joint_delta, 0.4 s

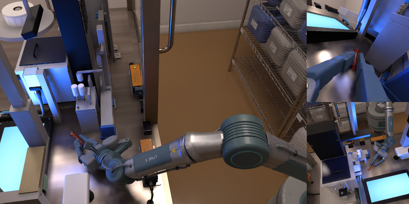R joints 13 57 72 -111 41 -54, 836 -349 18, 57 -77 -29, -78 -62 8, 9. Torso joints 79. Camera 660 264 848, -10 -67 -73, -99 14 0

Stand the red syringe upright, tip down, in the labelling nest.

R485474553488521530499
